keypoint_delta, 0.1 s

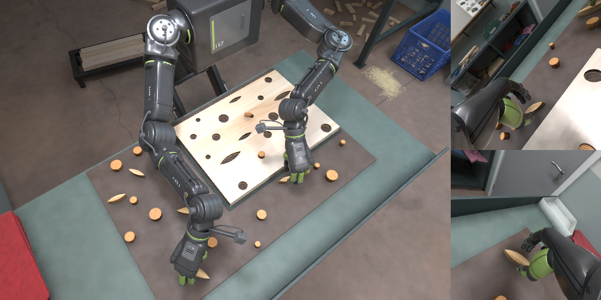R -80 877 142, -1 100 -3, -45 -3 -89, 33, tips 15 23 125, 24 70 126, 7 71 125, -10 41 66, -22 39 59. L 210 876 431, 1 100 -4, -26 4 96, 26, tips 15 -27 125, 24 -67 125, 6 -67 126, -10 -40 66, -21 -39 59. Base. Camera 937, 0 86 51, 100 0 0

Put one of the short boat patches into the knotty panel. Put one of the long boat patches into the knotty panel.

R500503500498501495502501503t500500500i500499499l500500500 L500504499499499505501499496t500500500i500500500m500500500r500500500l500499499 B500500500
